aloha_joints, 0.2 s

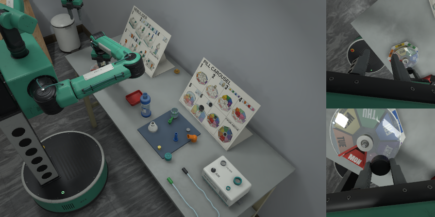R joints 98 12 -100 108 -85 80 -133, 455 52 101, -1 0 -100, 74 -67 -1, 36. L joints 133 65 -107 119 116 -100 99, 442 322 311, 0 -1 -100, 71 -70 1, 44. Torso joints 562. Base. Camera 1 -1215 1239, 38 53 -76, 82 -57 1
[2.318, 1.136, -1.868, 2.082, 2.029, -1.747, 1.735, 0.40, 1.711, 0.212, -1.742, 1.881, -1.477, 1.394, -2.326, 0.33, 0.562, 0.000, 0.000, 0.000]

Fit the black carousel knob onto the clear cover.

[2.320, 1.133, -1.867, 2.081, 2.031, -1.748, 1.737, 0.40, 1.706, 0.112, -1.719, 1.779, -1.464, 1.408, -2.569, 0.24, 0.561, 0.000, 0.000, 0.000]
